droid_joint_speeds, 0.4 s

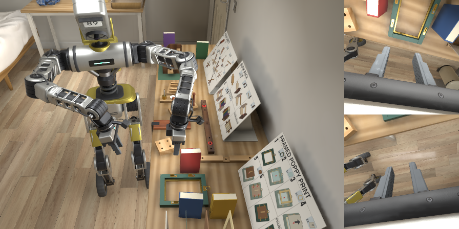R joints 101 6 -100 62 110 -74 -25, 534 40 265, 5 24 -97, 98 -18 0, 30. L joints 105 33 -111 58 112 -85 -78, 575 265 263, -1 -7 -100, 99 -16 0, 44. Torso joints 449. Base. Camera 1300 102 1068, -75 15 -65, 20 98 0

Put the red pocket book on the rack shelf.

[0.00, 0.00, 0.00, 0.00, 0.00, 0.00, 0.00, 0.73, 0.01, 0.26, -0.08, 0.36, -0.10, 0.16, 1.04, 0.00, 0.000, 0.001, 0.000, 0.000]
